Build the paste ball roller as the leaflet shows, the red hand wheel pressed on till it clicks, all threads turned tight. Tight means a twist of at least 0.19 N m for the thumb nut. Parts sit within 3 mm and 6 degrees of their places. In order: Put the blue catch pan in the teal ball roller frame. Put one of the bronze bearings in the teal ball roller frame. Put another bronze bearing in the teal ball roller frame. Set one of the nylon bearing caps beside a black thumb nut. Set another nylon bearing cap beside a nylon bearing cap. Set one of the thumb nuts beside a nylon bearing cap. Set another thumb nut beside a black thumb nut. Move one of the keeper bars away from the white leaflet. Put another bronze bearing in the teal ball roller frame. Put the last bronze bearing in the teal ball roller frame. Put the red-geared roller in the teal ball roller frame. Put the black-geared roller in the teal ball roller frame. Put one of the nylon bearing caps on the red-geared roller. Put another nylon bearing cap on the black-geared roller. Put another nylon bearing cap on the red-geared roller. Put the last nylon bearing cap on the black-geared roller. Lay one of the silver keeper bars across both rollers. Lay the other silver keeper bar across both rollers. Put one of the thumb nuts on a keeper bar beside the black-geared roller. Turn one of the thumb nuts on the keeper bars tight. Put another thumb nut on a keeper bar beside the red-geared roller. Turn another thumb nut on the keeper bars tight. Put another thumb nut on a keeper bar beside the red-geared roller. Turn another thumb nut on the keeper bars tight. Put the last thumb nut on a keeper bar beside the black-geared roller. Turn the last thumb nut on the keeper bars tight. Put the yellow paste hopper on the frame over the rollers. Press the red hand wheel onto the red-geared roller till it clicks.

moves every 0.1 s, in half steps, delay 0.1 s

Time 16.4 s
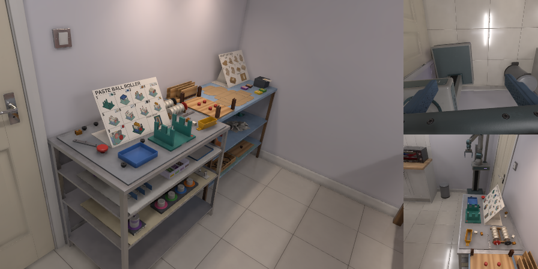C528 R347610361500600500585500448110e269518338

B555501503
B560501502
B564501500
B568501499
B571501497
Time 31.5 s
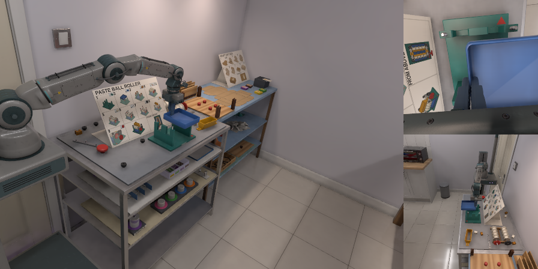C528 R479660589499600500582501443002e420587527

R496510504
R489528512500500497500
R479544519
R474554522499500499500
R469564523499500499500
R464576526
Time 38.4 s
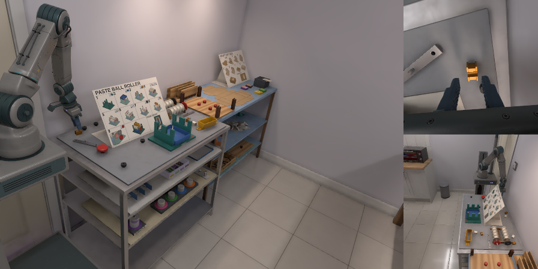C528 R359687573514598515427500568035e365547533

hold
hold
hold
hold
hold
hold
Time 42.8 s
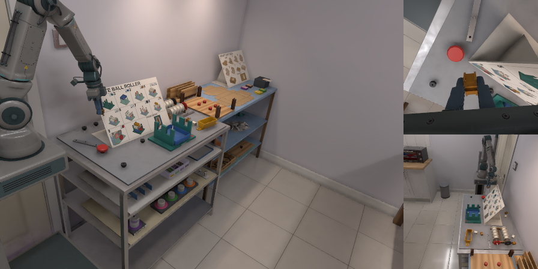C528 R402648548516599500495500600019e375525491

R629482529500530497500
R627486535500528497500
R624488538500528497500
R623490542500528497500
R623494545500528497500
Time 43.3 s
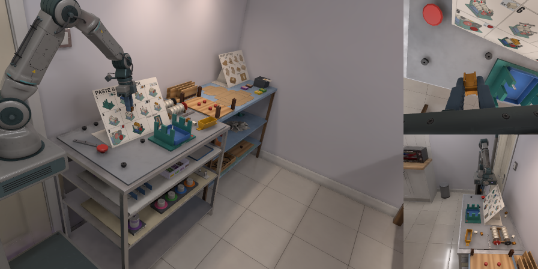C528 R435644557517598495521501598019e390532497

R620506548500530497500
R613524552498532496500
R589558557500532494500
R564584558500532494500
R538590550500528494500
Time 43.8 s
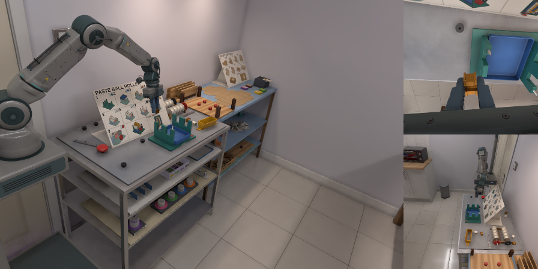C528 R463652570517598490547501588019e407550511

R522578538500520494500
R509550520501510496500
R502526507
R500510500
R499508499
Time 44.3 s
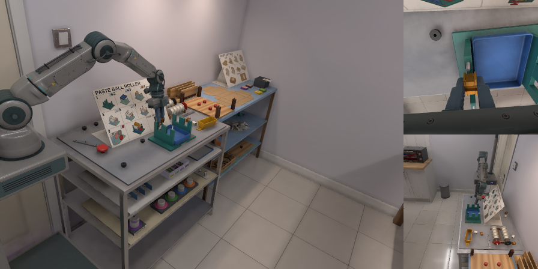C528 R468666576518598488558500582019e412565521

hold
hold
hold
R499500501
R497504500
R497508500
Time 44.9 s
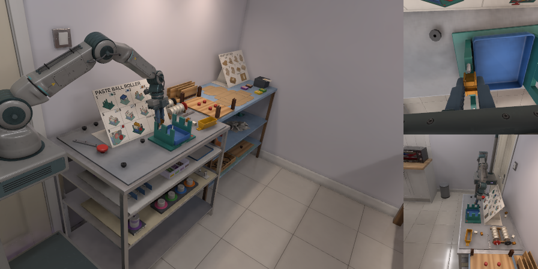C528 R467667576518598488558500582019e412566522

R499510499
R500510500
R500512500
R500512500
R500510500
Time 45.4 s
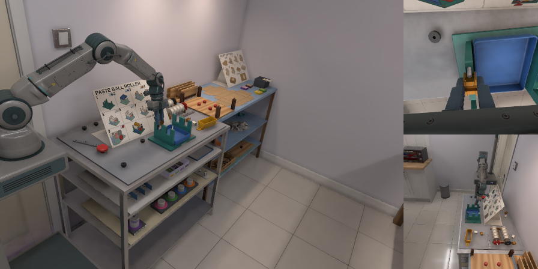C528 R467669576518598488557500582019e412567522

R500510500
R500510500
R500512500
R500512500
R500512500
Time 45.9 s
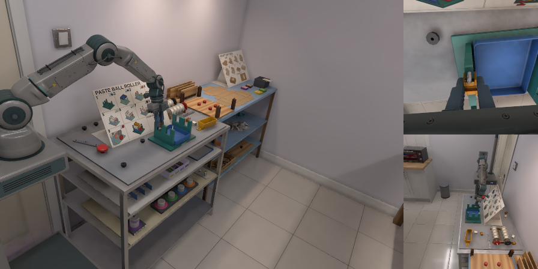C528 R467673576518598488558500582019e413568523

R500510500
R500510500
R500512500
R500512500
R500510500
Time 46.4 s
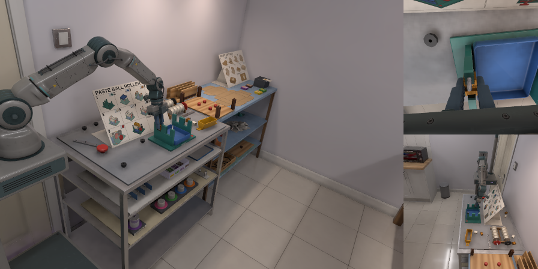C528 R467676576518598488558500582019e413570524

R500510500
R499510499
R499508499
hold
hold
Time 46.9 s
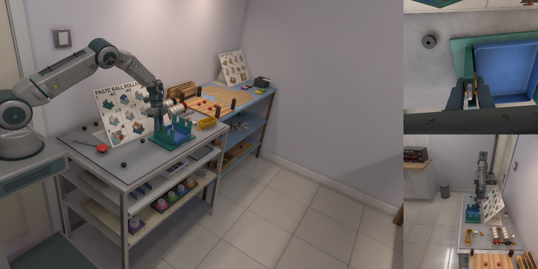C528 R467678576518598488557500582019e414572524

R500500500499500501510
hold
hold
hold
R500496500
R500476500
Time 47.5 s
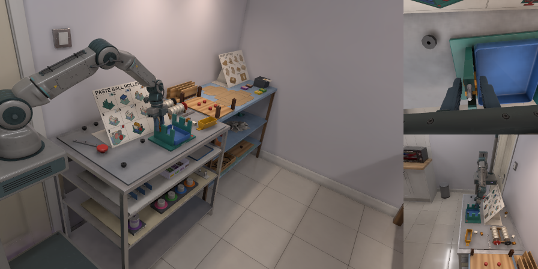C528 R467678576518598487557500582029e414572524

R500448500
R501416501500498500500
R503394506500494503500
R504378510502490504500
R500372514504486507500
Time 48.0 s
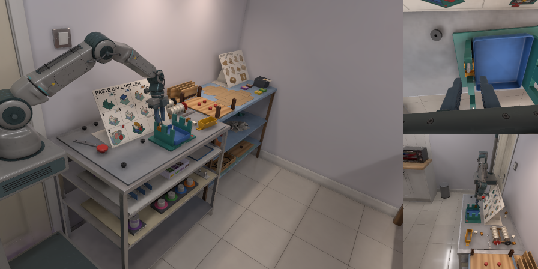C528 R467663577518598487556501583029e412564521

R473384532514480508500
R440406551527474509506
R410448569540470507500
R393482578547470506500
R383502579545472505500
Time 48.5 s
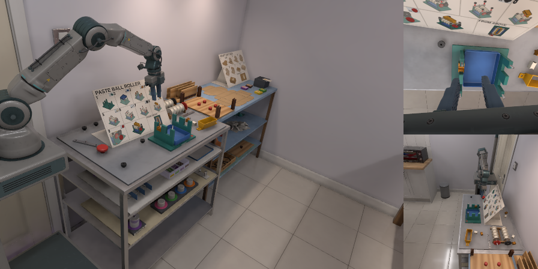C528 R457637587512599508539488591035e407550511

R382504578542474502500
R380498577533478501500
R383488571518482501500
R383474565497488500500
R388464557477494501500
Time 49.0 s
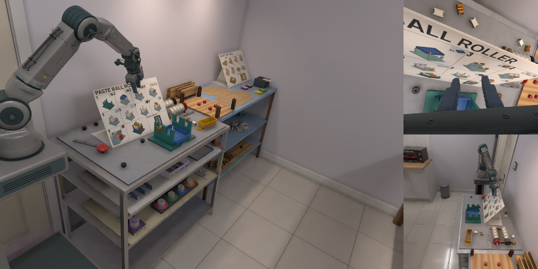C528 R427636606505592540520460590035e400543508

R392462549456500503500
R401472544442504503500
R422518542448504503500
R444574538463500501500
R471616533483496500500
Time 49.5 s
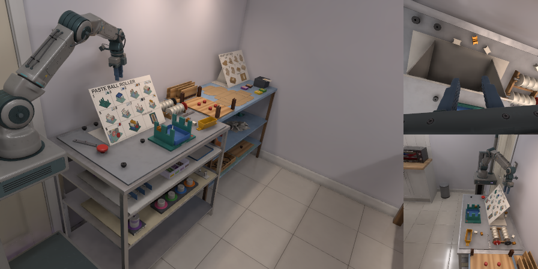C528 R401630619503600506519494598035e386553531

R485630530496494502500
R491632527
R491632527501494501500
R489630529503494503500
R491628527503494503500
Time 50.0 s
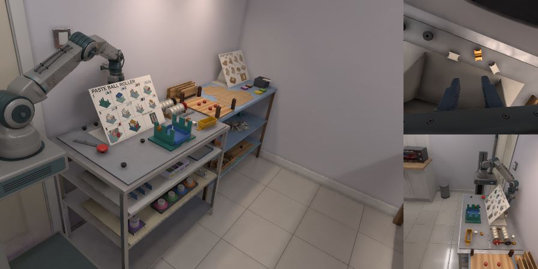C528 R396663627502600498515501599035e386575546

R489620517500494506500
R483632512
R500510511500500503500 B500500500
hold
hold
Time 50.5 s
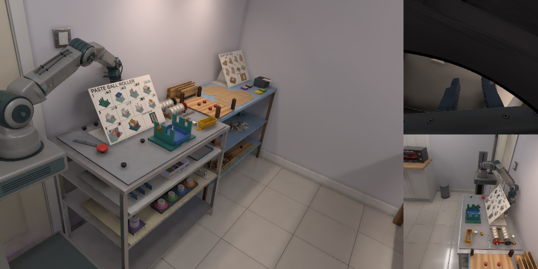C528 R398670631512599502515496599035e382580549

hold
R499518499
R496516499
R494514497
hold
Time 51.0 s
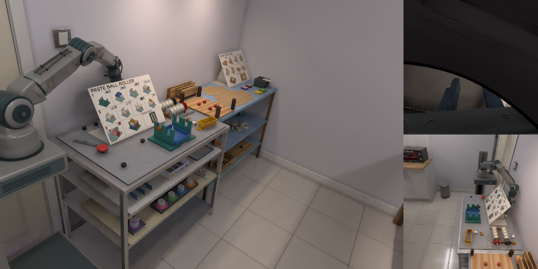C528 R398669632512599504515495599035e382579549

R496512496
R497510497
R497508497
R496508499
R494506497
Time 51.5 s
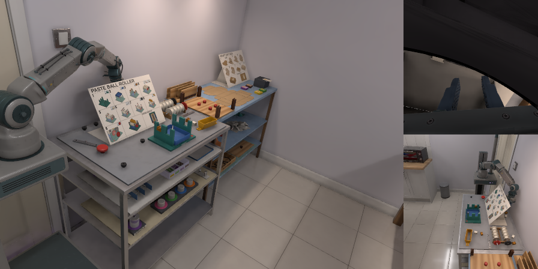C528 R398669632510599503515495599035e383579549

R497504497
R497504497
R499496499497498506500
R499482499
R499470499
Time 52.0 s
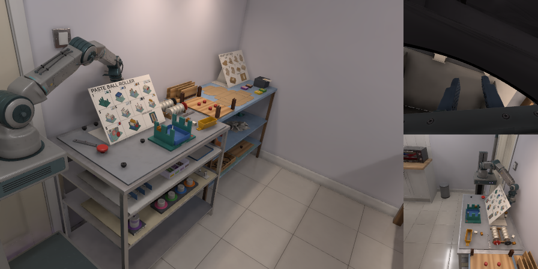C528 R397668632508600502514496599035e383578548

R500460497
R500470497
R501486499
hold
hold
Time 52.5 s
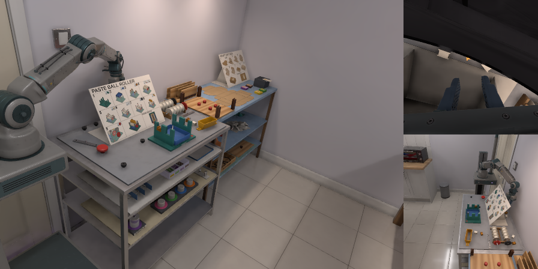C528 R397662631507600502514497599035e384576547

R500496500
R500478500
R501454499
R503432497
R504422496
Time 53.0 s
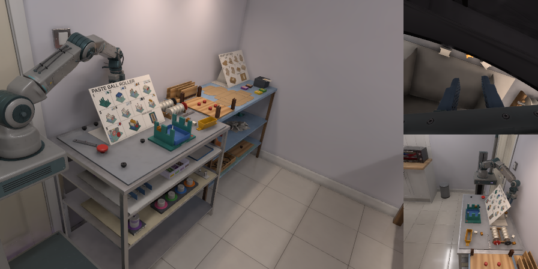C528 R397655631507600502514497599035e383574546

R504416496
R503414494
R503410491
R500408489
R501408484501504499500
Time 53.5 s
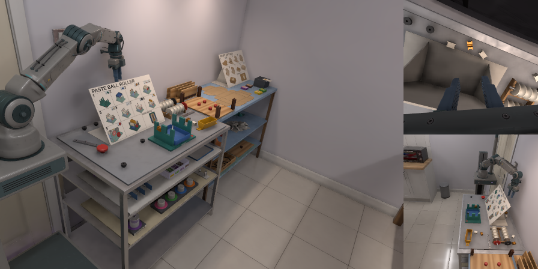C528 R398633630507600502514497599035e382566542

R502414480504510496529
R508436469514526491500
R512460456522542485500
R514478447529550484500
R514488447533552482500
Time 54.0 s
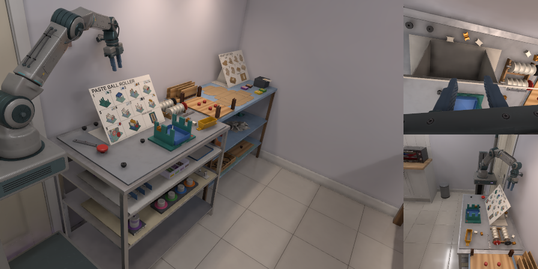C528 R400617622517598511535484592058e379550531

R513494452536550485500
R510496452538550489500
R509496453539548490500
R506496456541548492500
R502496460544546495500
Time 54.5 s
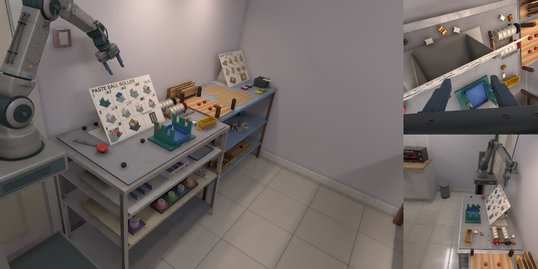C528 R403615609537587531565451558064e367532512

R500496462545544496500
R498496465547540497500
R493498469545538499500
R492498473544534500500
R495498476542532502500
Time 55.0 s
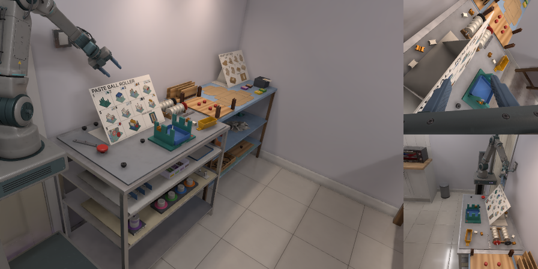C528 R402614599555568548577436504064e352525501

R494498478544530503500
R492498476545528502500
R488500478547526503500
R485510483544522503500
R481522493538516503500
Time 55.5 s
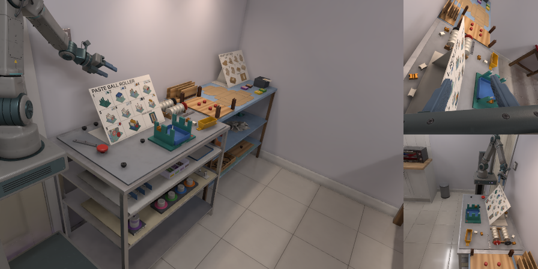C528 R400614594565551556575443465064e348524498

R479532502524510504500
R479538508511506503500
R483538509504502501500
R485534510
R490522507
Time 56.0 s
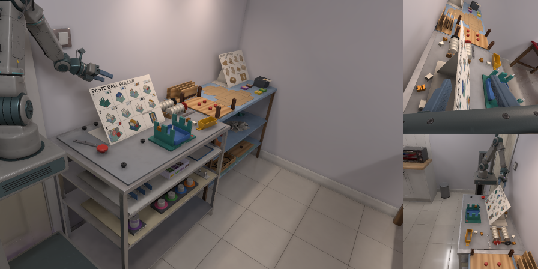C528 R395623595568543559573451453064e345527507

hold
hold
hold
R500502500500500500492
R501506501
R501510501
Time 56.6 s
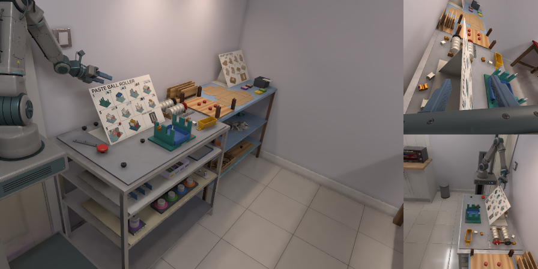C528 R394625595568543559573451453055e344529510

R501512501
R500512500
R500512500
R501512501
R501512501
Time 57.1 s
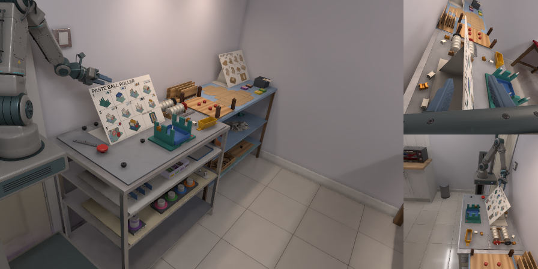C528 R394628596568543559573451453056e344530512

R501512501500500500480
R500512500
R500512500
R500512500
R500512500
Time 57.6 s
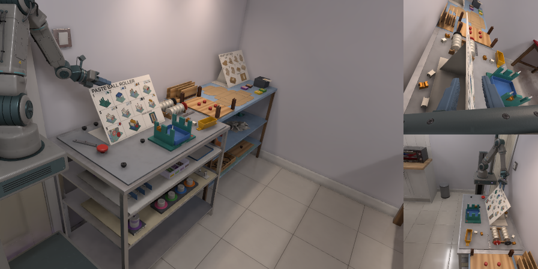C528 R394631596568543559573450453036e344532515

R500512500
R500512500
R500512500
R500508500
hold
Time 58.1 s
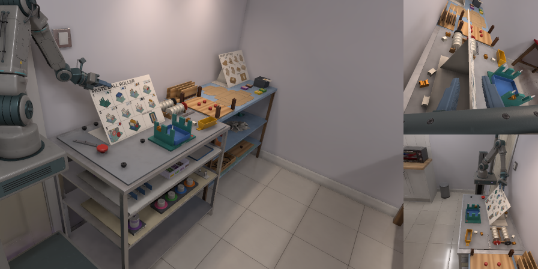C528 R394634596568543559573451453036e344533517

hold
R501500499
hold
R500500500500502500464
R500500500
R500500500500500500500
hold
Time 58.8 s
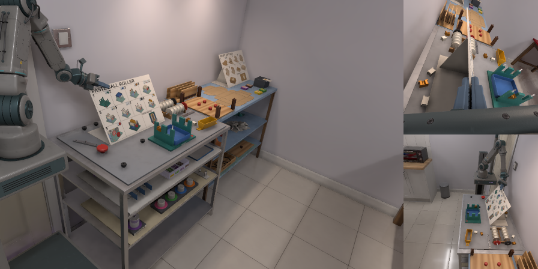C528 R394634596569543559572450452003e343534518

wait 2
R500498500
R501494499
R504492496
R507492493
R510496493
R510498493501502499500
